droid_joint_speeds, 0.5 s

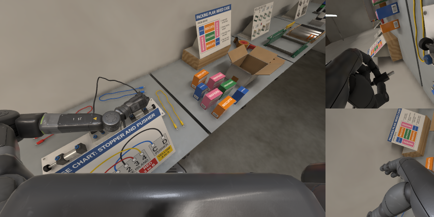R joints 92 64 -27 133 78 -82 145, 366 -184 643, 52 85 -7, 81 -51 -27, 96, tips 15 -12 123, 21 106 124, 4 106 125, -13 107 122, -28 104 102. L joints 64 55 -104 125 -37 -44 32, 461 124 165, 93 10 -34, -14 98 -10, 2, tips 19 -34 106, 19 -57 108, 7 -45 62, -10 -43 55, -22 -42 50. Torso joints 340. Base. Head 0 56. Camera 68 -1 639, 55 0 -84, 0 -100 0

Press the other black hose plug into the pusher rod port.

[0.00, 0.00, 0.00, 0.00, 0.00, 0.00, 0.00, 0.00, 0.000, 0.000, 0.000, 0.000, 0.000, 0.000, 0.000, 0.000, 0.000, 0.000, 0.000, 0.000, 0.000, 0.000, 0.000, -0.11, -0.09, -0.08, -0.20, -0.27, 0.13, 0.02, 1.00, -0.003, 0.002, 0.001, 0.000, 0.000, 0.000, 0.000, 0.000, 0.000, 0.000, 0.000, 0.000, 0.000, 0.000, 0.000, 0.001, 0.000, 0.000, 0.000, 0.00, 0.00]
